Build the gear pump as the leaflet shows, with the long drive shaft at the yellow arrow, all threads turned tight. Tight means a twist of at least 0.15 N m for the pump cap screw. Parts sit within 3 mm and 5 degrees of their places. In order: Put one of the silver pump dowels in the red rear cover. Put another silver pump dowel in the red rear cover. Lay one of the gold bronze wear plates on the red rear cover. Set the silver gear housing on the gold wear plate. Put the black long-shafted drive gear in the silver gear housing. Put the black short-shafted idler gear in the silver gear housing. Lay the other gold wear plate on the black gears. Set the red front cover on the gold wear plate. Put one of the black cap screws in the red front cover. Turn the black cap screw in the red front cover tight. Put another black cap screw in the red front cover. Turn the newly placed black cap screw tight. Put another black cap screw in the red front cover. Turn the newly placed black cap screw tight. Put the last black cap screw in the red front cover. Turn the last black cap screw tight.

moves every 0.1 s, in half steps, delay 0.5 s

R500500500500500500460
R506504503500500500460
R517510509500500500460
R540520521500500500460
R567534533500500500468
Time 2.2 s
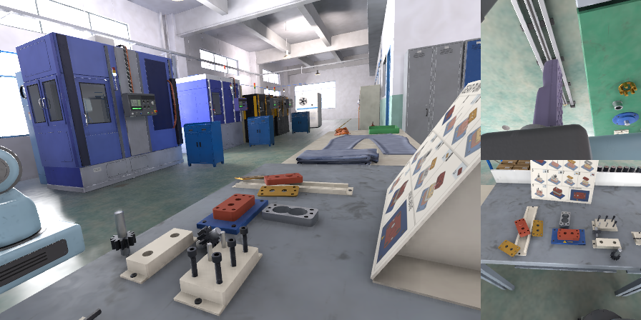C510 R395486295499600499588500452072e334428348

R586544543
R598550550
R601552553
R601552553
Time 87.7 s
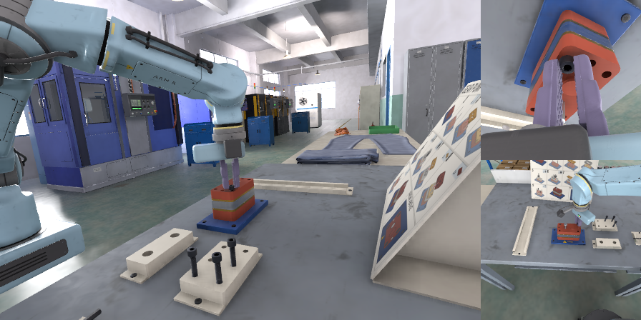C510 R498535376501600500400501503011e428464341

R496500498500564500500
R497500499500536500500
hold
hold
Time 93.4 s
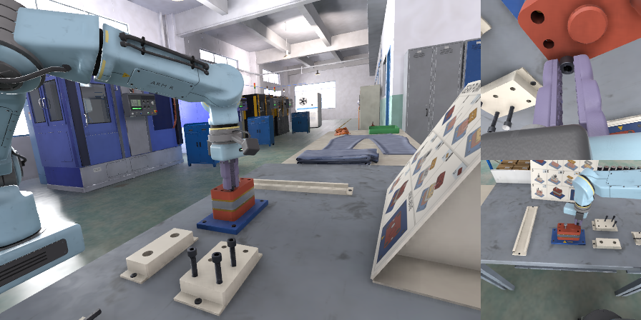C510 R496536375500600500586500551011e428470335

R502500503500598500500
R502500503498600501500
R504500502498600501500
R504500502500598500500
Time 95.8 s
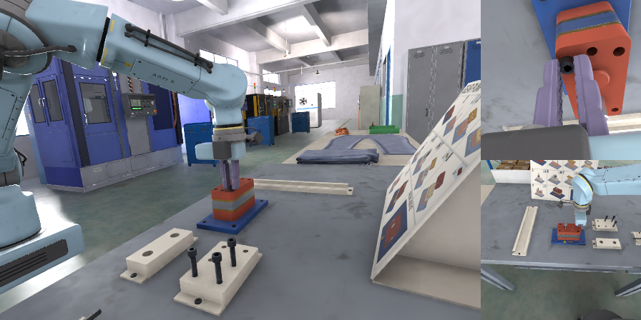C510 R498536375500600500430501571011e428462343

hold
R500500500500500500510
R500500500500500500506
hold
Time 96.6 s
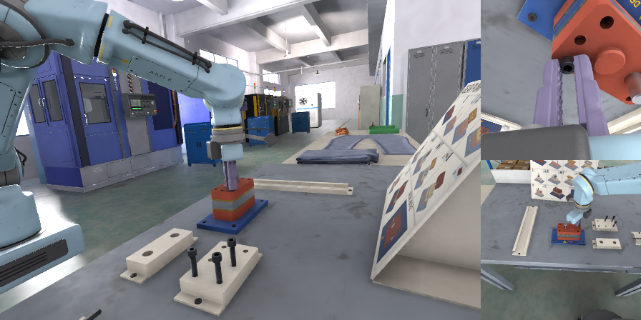C510 R497536375500600500464500593013e427461344

R507494501500424500500e504516486
R505494504500408500500
R503496505500404500500
R503496505500402500500
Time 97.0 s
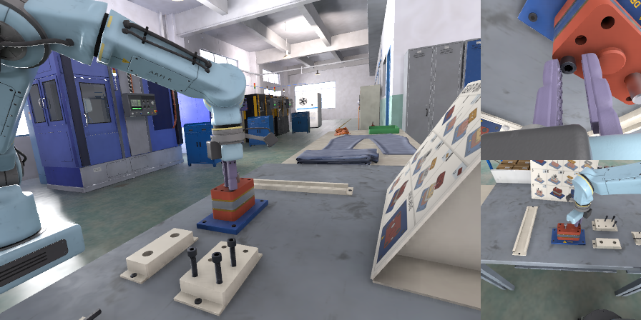C510 R497536374500600500460500592017e427461344

R502498508500400500500
R500500509500400500500
R499500507500402500500
R498500505500402500500
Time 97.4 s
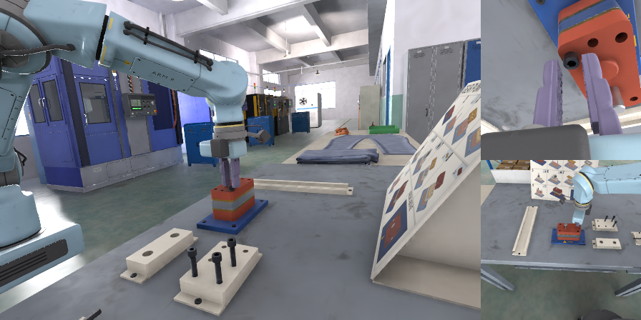C510 R499534375500600500415500553017e428464342

R497500506500400500500
R494500506500400500500
R493500504500400500500
R495500503500400500500
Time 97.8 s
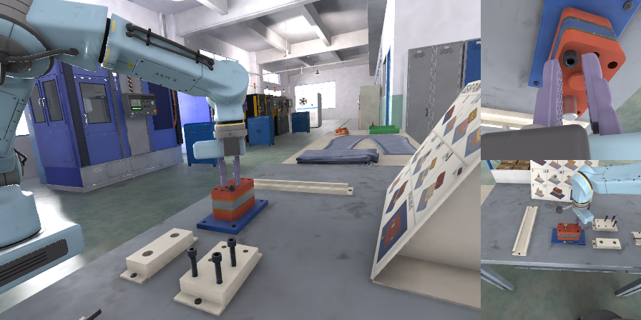C510 R499534376501600500404501472017e429465341

R494500501500402500500
R494500501500402500500
R493500499500402500500
R493500499500402500500e498510488
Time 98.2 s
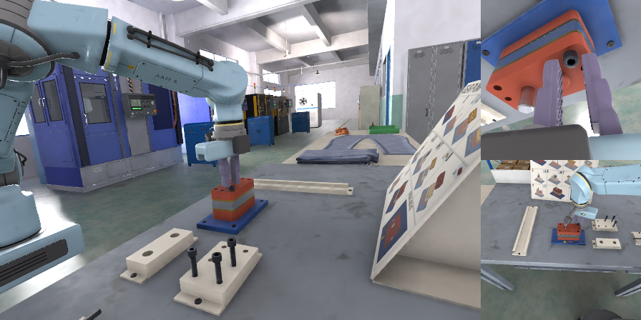C510 R498534377501600500442500419017e429466340

R494500497500400500500
R495500496500402500500
R495500496500400500500
R496500493500400500500
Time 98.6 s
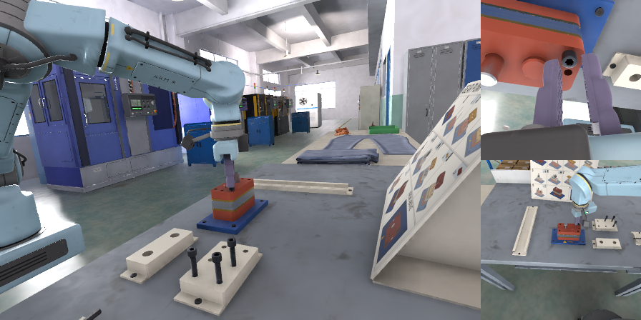C510 R497534378500600500513500401017e428467338

R498500492502402499500
R499500494502402499500
R499500494500404500500
R501502493500406500500
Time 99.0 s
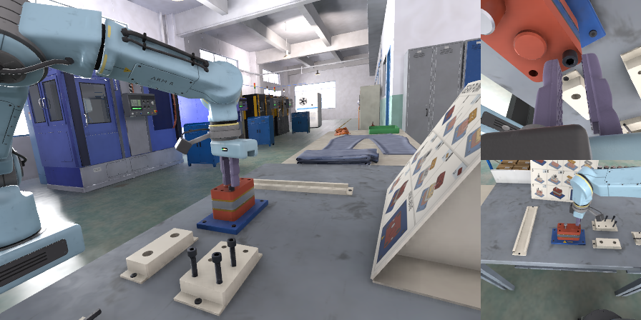C510 R495534377500600500577500436017e428468336

R503506494500406500500
R504508495500414500500
R503506498500426500500
R503504498500448500500
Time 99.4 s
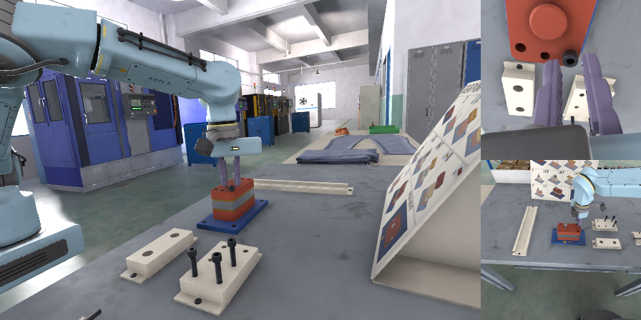C510 R495534376500600500600500505017e427469335

R503502501500476500500
hold
hold
R502500499
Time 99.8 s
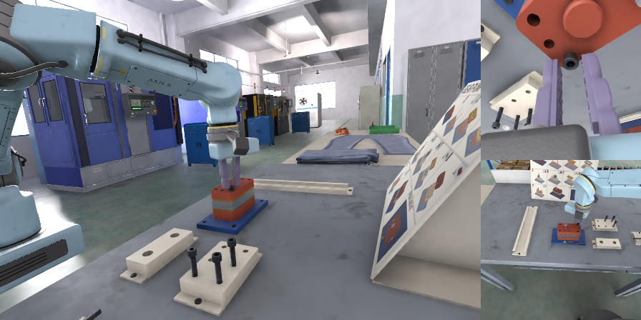C510 R495535375500600499575500567017e427470335

hold
hold
R500500500500500500483
hold
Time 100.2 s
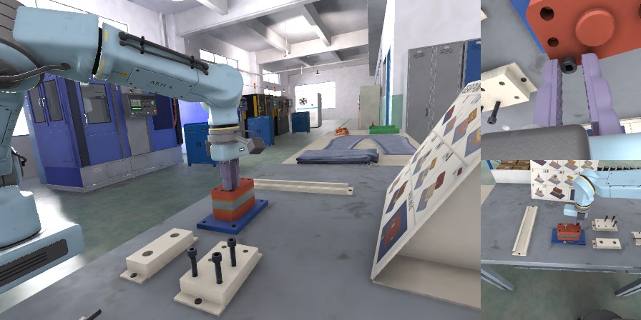C510 R496536375500600499562500578017e428470335

hold
hold
hold
hold
R498500501500516500500e500506496
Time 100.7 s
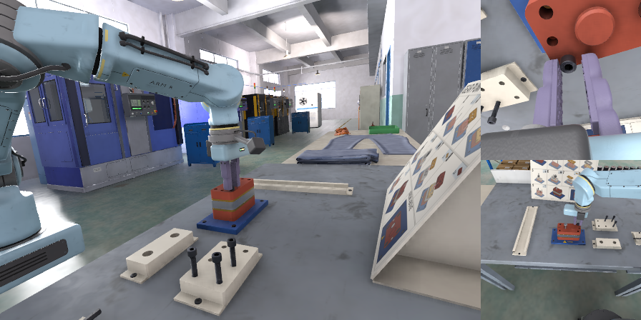C510 R496536374500600499562500578014e428470335

R498500501500540500500
R498500504500564500500
R498500504500584500500
R498500504500592500500
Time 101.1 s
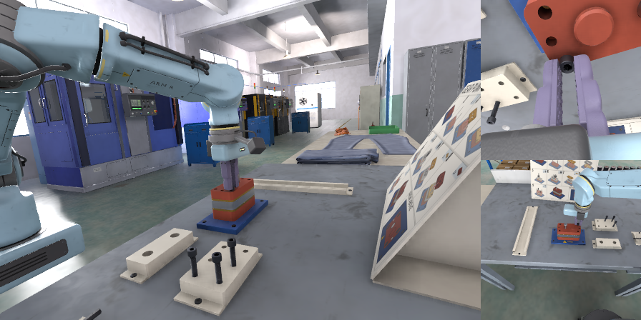C510 R496536375500600499562500578011e428470335

R498500505500594500500
R500500504500594500500
R500500504500594500500e503502501
R502500503500594500500
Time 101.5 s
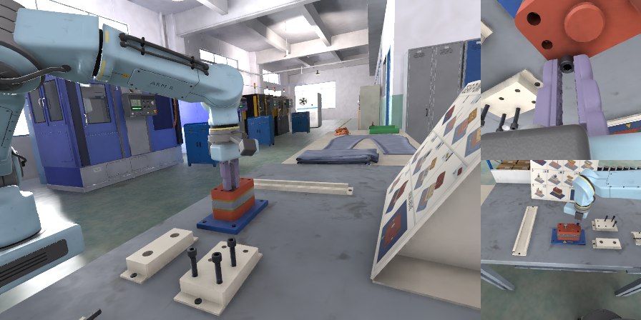C510 R496536375500600500586500551011e428470335

R502500503500596500500
R504500502500598500500
R504500502500598500500
R505500502500600500500
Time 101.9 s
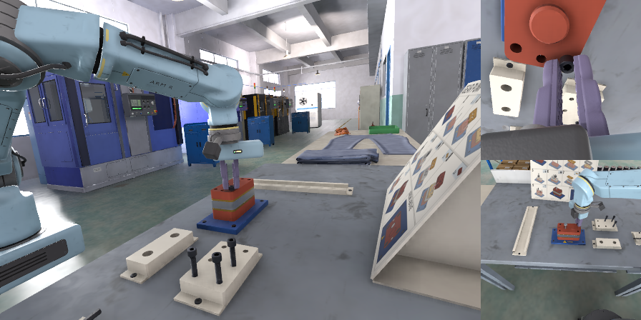C510 R496536376500600500598500482011e428470335

R505500502498602501500
R504500500498598501500
R506500499500600500500
R505500497500598500500
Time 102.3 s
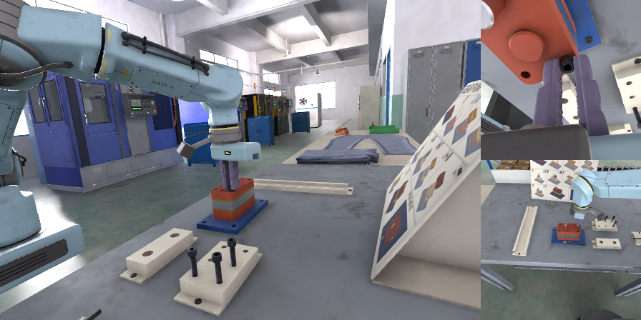C510 R496536377501600500561500421010e428469336

R505500497500598500500
R504500495500600500500
R504500495500602500500
R503500494500600500500
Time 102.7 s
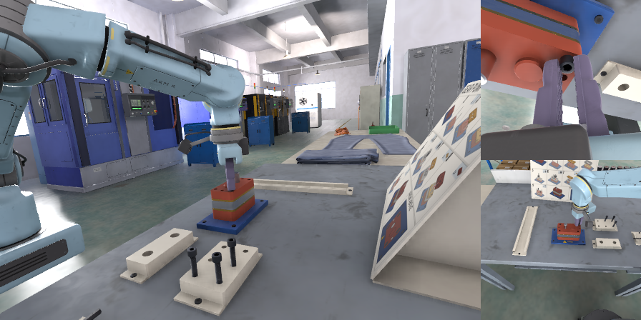C510 R497536377500600500490500401011e429468338

R502500495500600500500
R501500493500600500500
R501500493500600500500
R499500494500598500500
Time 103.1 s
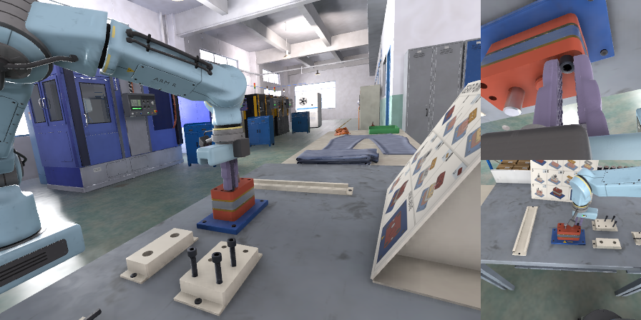C510 R498536377501600500425501434010e429466340

R499500494500600500500
R497500495500600500500
R497500495500598500500
R495500496500584500500
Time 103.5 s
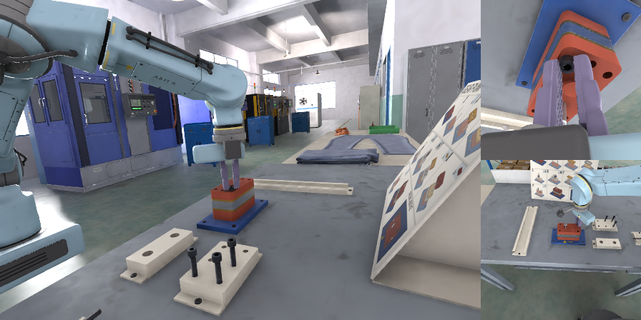C510 R498536376501600500400501504011e428464342

R496500498500568500500
R496500498500542500500
hold
hold
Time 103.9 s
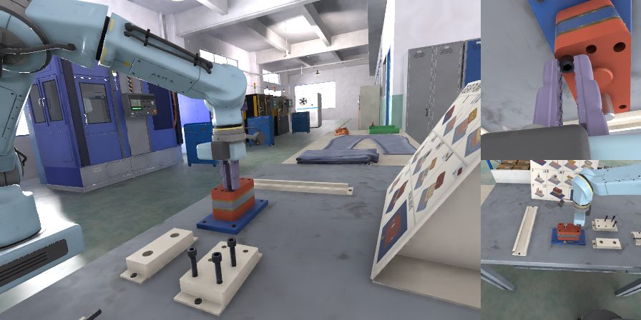C510 R498536375501600500430501572011e427461343

R499500498500500500510
R499500498500500500506
hold
hold
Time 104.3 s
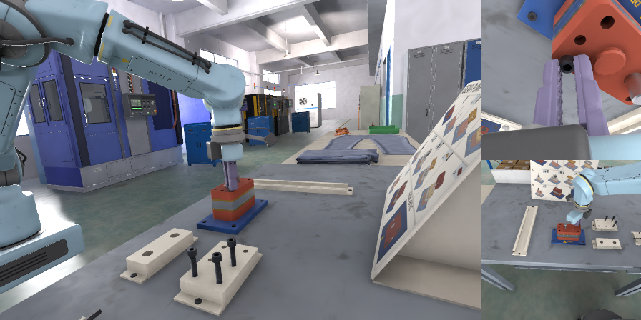C510 R497536375501600500466501594011e427460344

R500500500501496502500
R502500499501474502500
R503498498500448500500e505514488
R504496500499426498500e505520484
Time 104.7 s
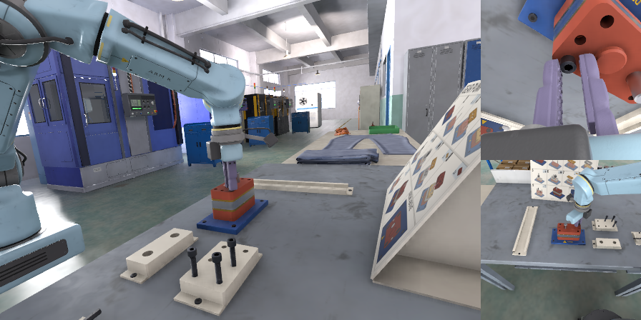C510 R497536374501600500466501594017e427460344

R506494503500410500500
R506494506498402501500
R504496507500400500500
R501498506500402500500
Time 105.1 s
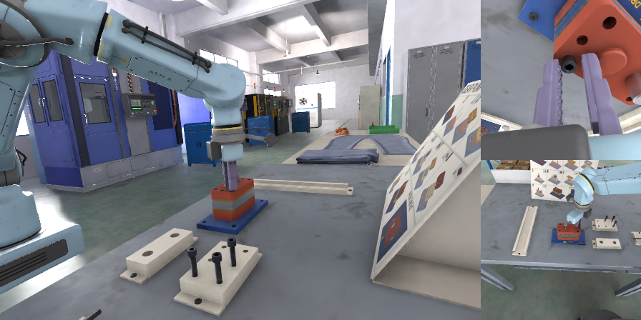C510 R498536374501600500448500586017e427461343

R501500506500402500500
R499500507500402500500
R498500505500400500500
R497500506500400500500
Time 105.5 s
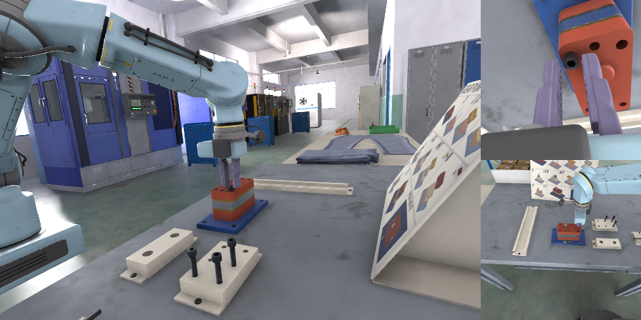C510 R499534375501600500408501540017e428464342

R494500506500402500500
R494500506500402500500
R495500503500402500500
R495500503500400500500
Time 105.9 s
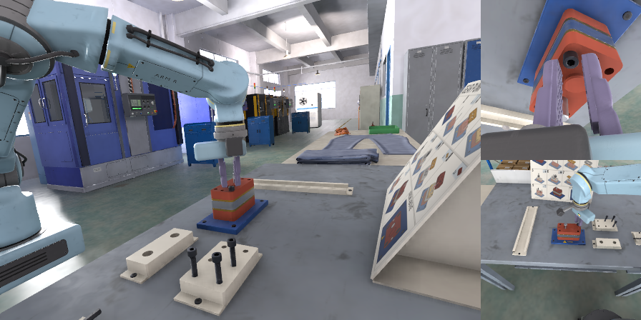C510 R499534376501600500406501466017e429466341

R494500501499400498500
R493500499499402498500e498508488
R493500499500402500500
R494500497500400500500
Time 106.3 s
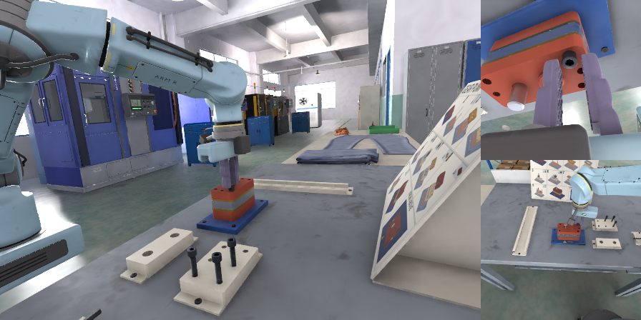C510 R498534378500600500454500411017e429467340

R494500497500400500500
R494500494500402500500
R496500493500402500500
R497500495500402500500
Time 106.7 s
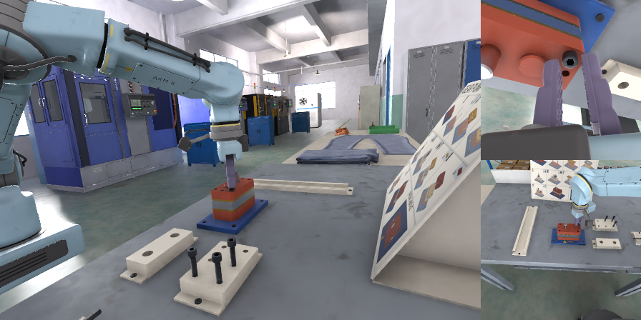C510 R496534378501600500527500404017e428468337

R499500494500404500500
R501500493500404500500
R501502493500404500500
R502506495500406500500
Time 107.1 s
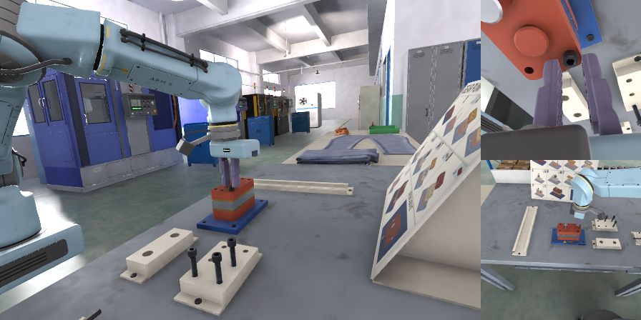C510 R495534377500600500586500449017e427468336

R503506494500412500500e501514490
R504506495500424500500
R503506498500446500500
R504504502500474500500
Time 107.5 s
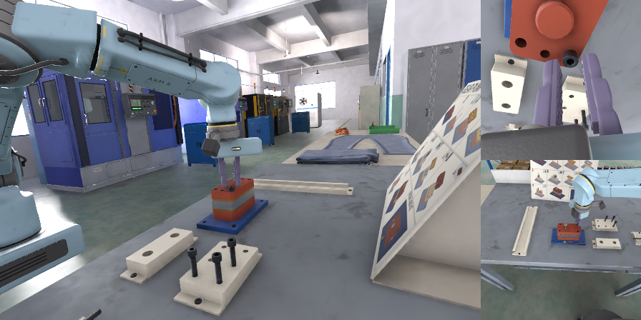C510 R495534375500600499598500519017e427469335

hold
hold
hold
R500500500500500500483
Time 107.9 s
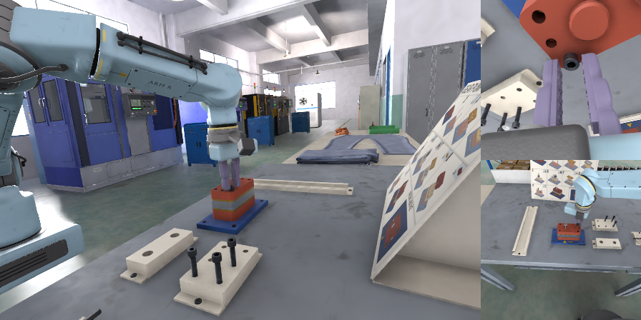C510 R495536374501600499569500572017e427471334

hold
hold
R500500500
hold
hold
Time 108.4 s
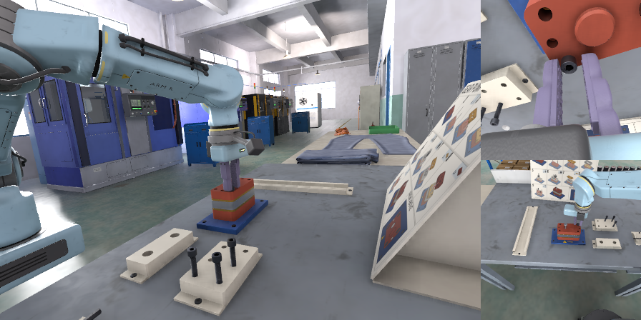C510 R496536374501600499564500577017e428471334

R499500498500512500500
R498500501500538500500
R498500501500562500500
R498500504500580500500
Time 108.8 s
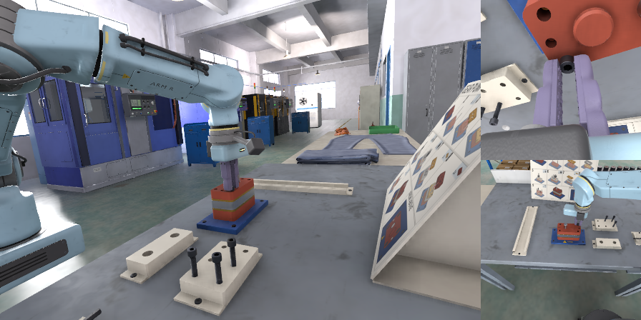C510 R496536375501600499564500577011e428471334

R498500504500590500500
R499500503500596500500
R500500504500598500500
R500500504500598500500e503502501
